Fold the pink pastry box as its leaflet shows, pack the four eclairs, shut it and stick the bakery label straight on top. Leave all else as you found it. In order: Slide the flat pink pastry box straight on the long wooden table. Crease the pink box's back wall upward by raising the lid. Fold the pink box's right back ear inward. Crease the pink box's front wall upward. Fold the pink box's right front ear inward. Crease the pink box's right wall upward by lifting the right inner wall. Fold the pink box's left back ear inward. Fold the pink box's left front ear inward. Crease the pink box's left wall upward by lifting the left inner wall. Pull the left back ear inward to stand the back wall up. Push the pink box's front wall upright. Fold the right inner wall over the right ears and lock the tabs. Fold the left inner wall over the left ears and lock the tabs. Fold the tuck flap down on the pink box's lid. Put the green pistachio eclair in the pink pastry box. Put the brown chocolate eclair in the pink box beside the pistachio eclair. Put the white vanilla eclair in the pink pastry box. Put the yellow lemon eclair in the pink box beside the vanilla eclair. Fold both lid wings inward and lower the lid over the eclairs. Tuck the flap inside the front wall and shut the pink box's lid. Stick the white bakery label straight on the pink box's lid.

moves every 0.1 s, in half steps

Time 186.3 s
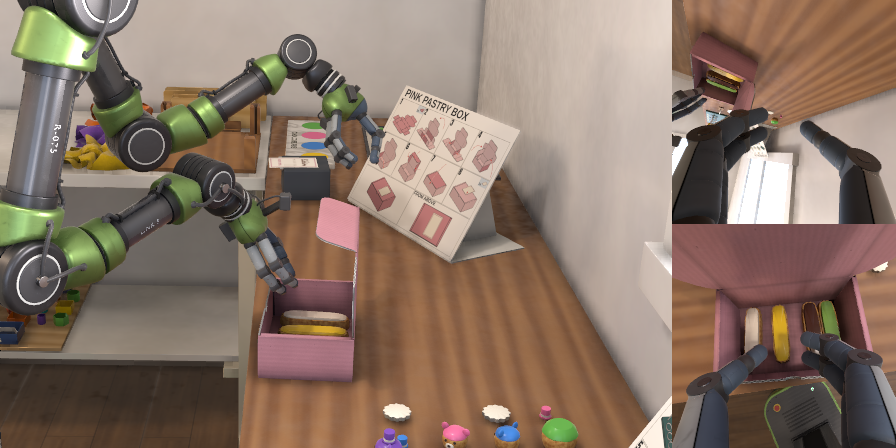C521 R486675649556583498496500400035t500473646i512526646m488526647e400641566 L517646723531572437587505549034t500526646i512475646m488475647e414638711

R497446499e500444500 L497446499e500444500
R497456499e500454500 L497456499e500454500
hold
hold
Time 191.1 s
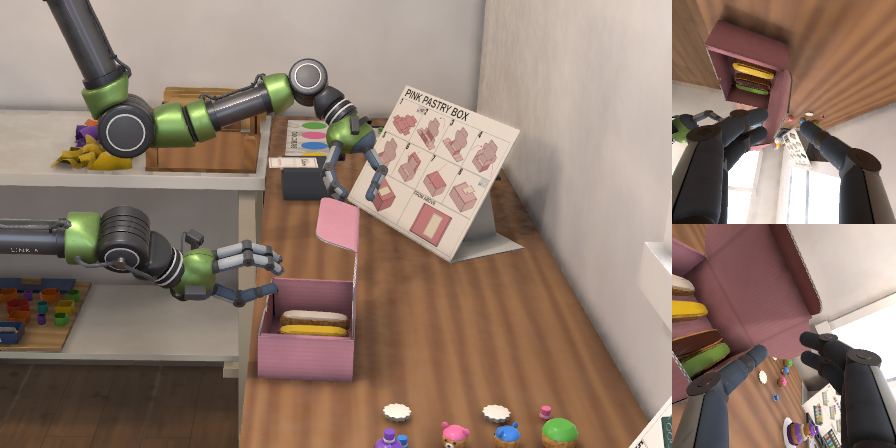C521 R481663619597507523514407467034t500473646i512525646m488525647e344630593 L514654692510572431598505519034t500526646i512475646m488475647e409632713

R526492478451452467500
R528490477449452469500
R528490477449452469500
R528488477449454469500
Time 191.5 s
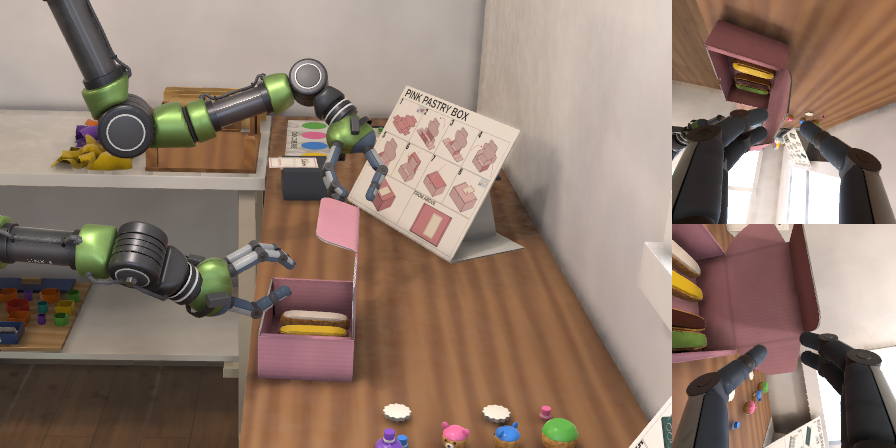C521 R486662616588500547502400496034t500473646i512525646m488525647e351633600 L514654692510572431598505519034t500526646i512475646m488475647e409632713

R526490478449454469500
R526490478449454469500
R529490479449454469500
R529490479449454469500
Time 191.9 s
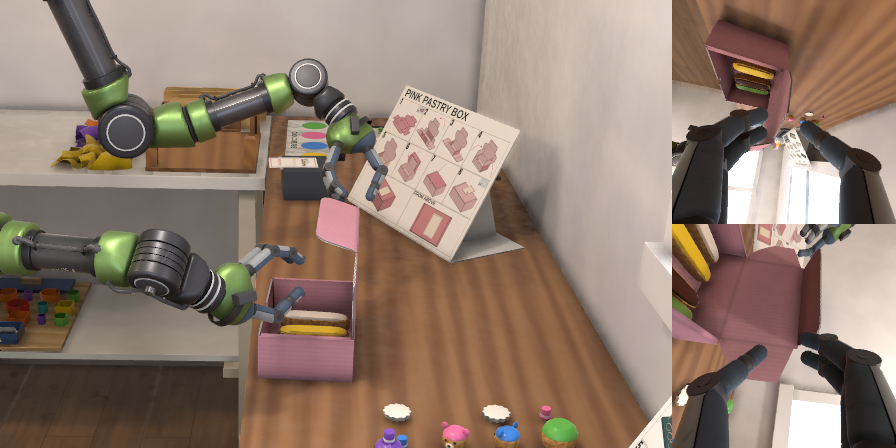C521 R490660613574502568483404522034t500473646i512525646m488525647e361636601 L514654692510572431598505519034t500526646i512475646m488475647e408632713

R529488479449454469500
R529488479449454469500
R529488479447454470500
R528488480447454470500
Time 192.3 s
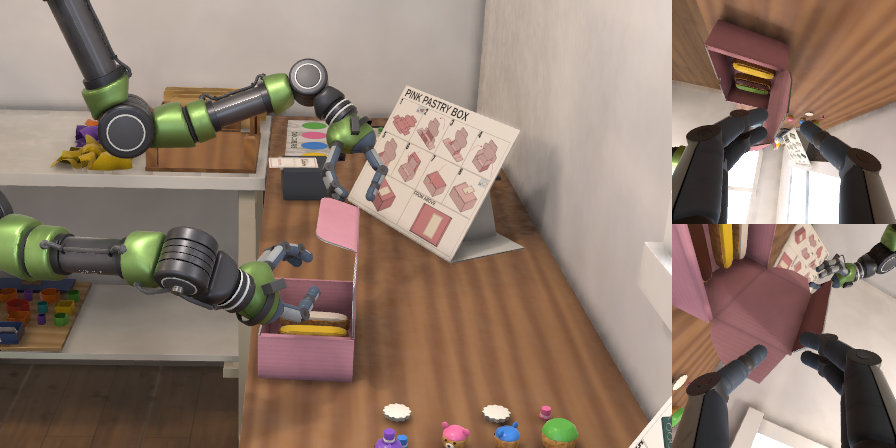C521 R495659610555513582459418540034t500473646i512525646m488525647e373637599 L514654692510572431598505519034t500526646i512475646m488475647e408632713

R529488482447454470500
R529486482449456469500
R529486482449456469500
R529486482447456470500
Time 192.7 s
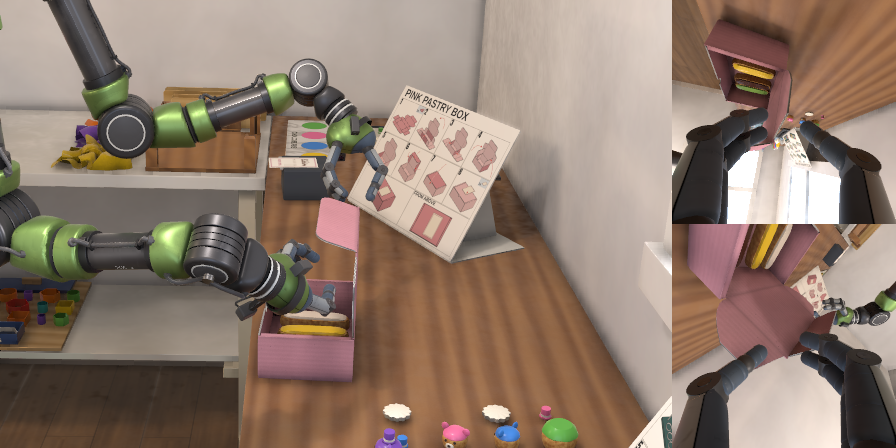C521 R499658607538529588436440548034t500473646i512525646m488525647e384637595 L514654692510572431598505519034t500526646i512475646m488475647e408632713

R527486483447456470500
R528486484446456468500
R528486484446456468500
R528486484446458468500
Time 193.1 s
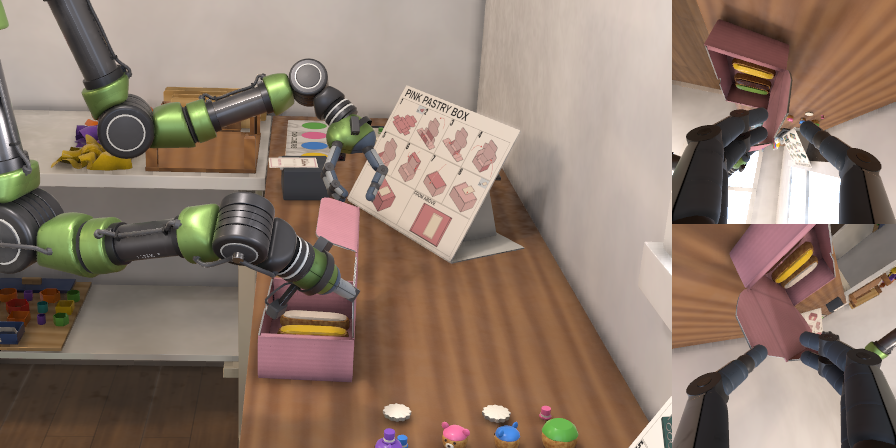C521 R504656604523550583416466543034t500473646i512525646m488525647e394636592 L514654692510572431598505519034t500526646i512475646m488475647e408632713

R528486484447458470500
R533484481448460471500
R536484479452464474500
R530486483467476481500
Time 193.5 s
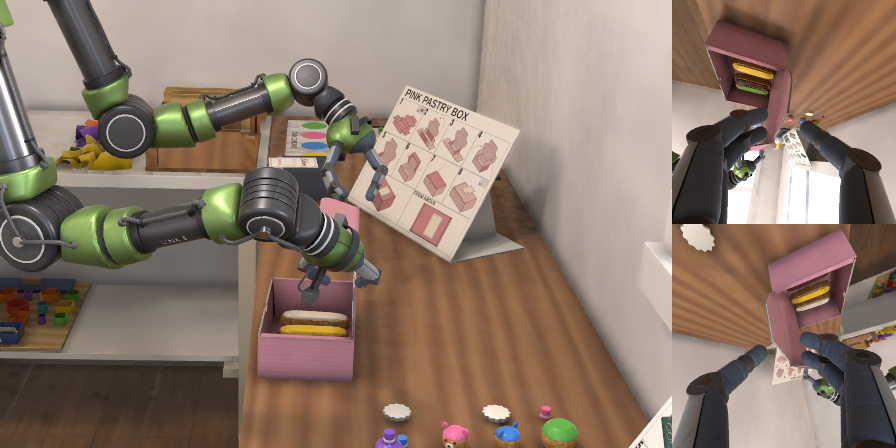C521 R509654601515569571405491530034t500473646i512525646m488525647e402635590 L514654692510572431598505519034t500526646i512475646m488475647e408632713

hold
hold
R499496498499498498500
hold
